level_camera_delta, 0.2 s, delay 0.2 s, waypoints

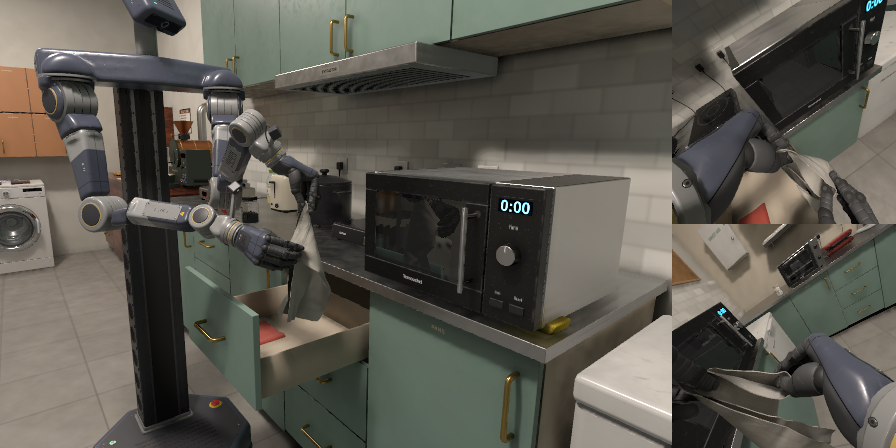R -89 247 952, 91 33 24, 26 -1 -97, 0, tips 14 39 125, 22 50 126, 4 48 126, -13 47 121, -28 49 109. L -67 163 1016, 15 97 -19, -89 5 -45, 0, tips 13 -39 125, 19 -51 126, 4 -51 126, -13 -47 121, -27 -49 109. Camera 1271, 0 19 98, 100 0 0

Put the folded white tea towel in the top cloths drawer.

R500499499t502521492i498487495m501495497r500500500l500501500 L500500500500503499501t504475490i500514495m500507496r500499501l500500500
